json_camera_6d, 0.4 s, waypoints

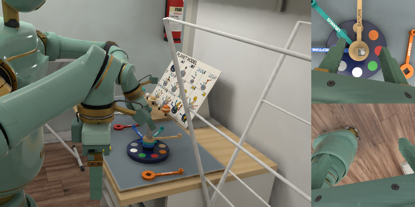R -116 138 607, -7 93 36, 14 37 -92, 110. L -19 69 1109, 42 80 43, 24 36 -90, 56. Base. Camera 601, 7 -93 -36
{"right": {"position": [-0.116, 0.138, 0.607], "rotation": [0.987, 0.009, 0.159, 0.145, 0.368, -0.918], "gripper": 0.110}, "left": {"position": [-0.019, 0.069, 1.109], "rotation": [0.876, -0.481, 0.039, 0.238, 0.360, -0.902], "gripper": 0.056}, "base": [0.000, 0.000, 0.000]}

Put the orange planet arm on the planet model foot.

{"right": {"position": [-0.116, 0.138, 0.607], "rotation": [0.987, 0.009, 0.159, 0.145, 0.368, -0.918], "gripper": 0.110}, "left": {"position": [-0.018, 0.082, 1.038], "rotation": [0.842, -0.519, 0.144, 0.369, 0.360, -0.857], "gripper": 0.059}, "base": [0.000, 0.000, 0.000]}
